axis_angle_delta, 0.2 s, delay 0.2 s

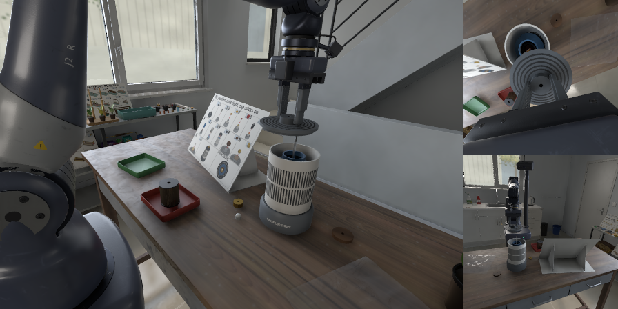R 525 -69 315, -1 -1 -100, -10 -100 1, 39. Base. Camera 104 -372 438, 59 70 -40, 77 -64 3

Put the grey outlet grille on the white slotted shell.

position: 5.8 1.5 -1.2; rotation: 0.41 -0.91 -0.07 0.3; gripper: 0.0
base: 0.0 0.0 0.0
